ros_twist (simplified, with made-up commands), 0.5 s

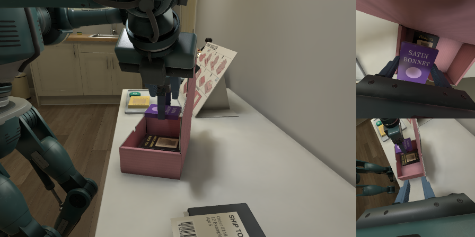R 579 -224 1056, -3 64 -77, 100 0 -3, 30. L 526 36 917, 0 1 -100, 1 -100 -1, 79. Base. Camera 667 -641 1179, -13 91 -39, 99 16 3

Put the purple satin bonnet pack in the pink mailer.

right_twist: {linear: {x: 0.000, y: 0.000, z: 0.000}, angular: {x: 0.00, y: 0.00, z: 0.00}}
right_gripper: {position: 0.030}
left_twist: {linear: {x: 0.005, y: -0.035, z: -0.006}, angular: {x: 0.00, y: 0.00, z: 0.00}}
left_gripper: {position: 0.077}
cmd_vel: {linear: {x: 0.000, y: 0.000}, angular: {z: 0.000}}
